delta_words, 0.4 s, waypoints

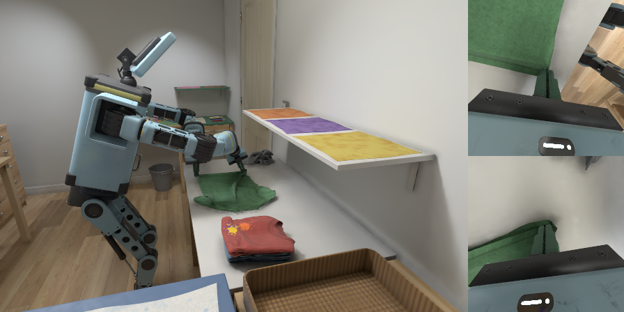R 38 554 1393, 33 88 34, 91 -39 13, 2. L -213 560 1336, -4 99 13, -97 -1 -25, 3. Base. Camera 598, 0 33 95, 100 1 0

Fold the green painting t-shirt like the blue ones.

R right 6 down 18 away 4 tipaway 0 close 2 L right 4 down 15 away 3 tipaway 0 open 2
